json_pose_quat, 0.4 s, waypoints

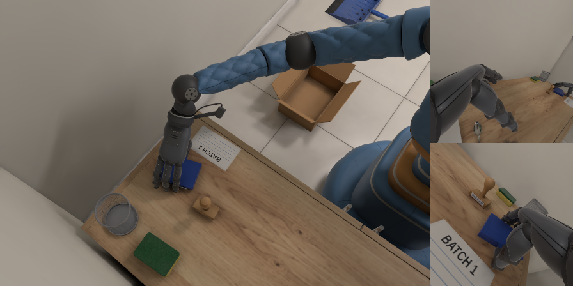R 577 -603 6, 15 5 -99, 94 31 16, 77, tips 17 15 108, 29 106 123, 6 110 127, -19 116 118. L 568 96 200, -8 -80 -59, -98 19 -11, 96, tips 17 13 122, 29 -106 124, 6 -107 125, -18 -107 121. Camera 790 -288 972, -31 -27 -91, -62 78 -2
{"right": {"position": [0.577, -0.603, 0.006], "rotation": [0.047, 0.583, 0.808, 0.067], "gripper": 0.077, "thumb": [0.017, 0.015, 0.108], "index": [0.029, 0.106, 0.123], "middle": [0.006, 0.110, 0.127], "ring": [-0.019, 0.116, 0.118]}, "left": {"position": [0.568, 0.096, 0.200], "rotation": [0.313, 0.548, -0.704, 0.326], "gripper": 0.096, "thumb": [0.017, 0.013, 0.122], "index": [0.029, -0.106, 0.124], "middle": [0.006, -0.107, 0.125], "ring": [-0.018, -0.107, 0.121]}}

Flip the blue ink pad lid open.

{"right": {"position": [0.576, -0.604, 0.005], "rotation": [0.049, 0.583, 0.808, 0.069], "gripper": 0.056, "index": [0.028, 0.087, 0.127], "middle": [0.006, 0.089, 0.129], "ring": [-0.017, 0.093, 0.124]}}
